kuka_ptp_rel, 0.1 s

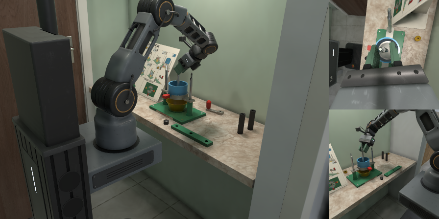R joints -5 30 92 -135 -74 -120, 516 171 218, -18 67 -72, 96 27 1, 28. Torso joints 460. Base. Camera -402 -776 591, 60 69 -40, 76 -65 2

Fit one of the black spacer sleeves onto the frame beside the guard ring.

PTP_REL {A1 1.60, A2 -0.22, A3 -1.28, A4 -0.61, A5 -1.71, A6 0.36}
